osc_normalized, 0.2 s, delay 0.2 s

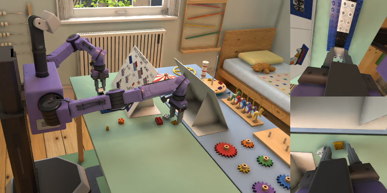R 689 -288 35, 0 0 -100, 20 -98 0, 50. L 367 76 70, 1 -8 -100, -100 -7 0, 31. Base. Camera 6 -1394 889, 35 79 -50, 93 -37 6

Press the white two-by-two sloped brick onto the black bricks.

[0.000, 0.000, 0.000, 0.000, 0.000, 0.000, -0.06, 0.001, 0.000, -0.027, 0.000, 0.000, 0.000, 1.00, 0.000, 0.000, 0.000]
